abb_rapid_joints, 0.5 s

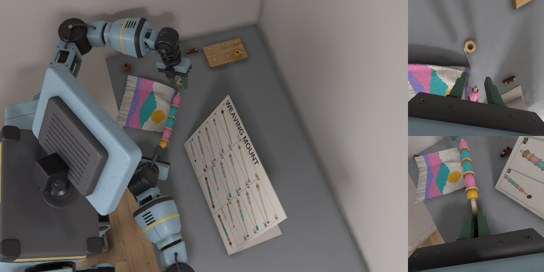R joints 108 6 -87 114 -135 65 46, 405 180 39, 30 64 -71, 91 -42 1, 10. L joints 130 76 -92 97 -80 83 80, 517 441 77, 15 -20 -97, 84 -49 23, 40. Torso joints 307. Base. Camera 407 -418 1440, 11 42 -90, 98 -18 3
T_ROB_R: MoveAbsJ [107.6,5.5,-86.7,113.6,-135.4,64.6,46.2], vmax, fine, tool0;
T_ROB_R: g_MoveTo 9.5;
T_ROB_L: MoveAbsJ [130.4,75.7,-91.7,97.3,-80.3,82.5,80.4], vmax, fine, tool0;
T_ROB_L: g_MoveTo 40.1;
Set_torso [307.1];
Set_base [0.0,0.0,0.0];

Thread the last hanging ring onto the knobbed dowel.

T_ROB_R: MoveAbsJ [106.2,7.8,-87.5,118.1,-137.8,65.9,48.0], vmax, fine, tool0;
T_ROB_R: g_MoveTo 0.0;
T_ROB_L: MoveAbsJ [130.3,73.8,-94.2,105.9,-103.3,86.5,91.6], vmax, fine, tool0;
Set_base [0.2,-0.1,0.0];
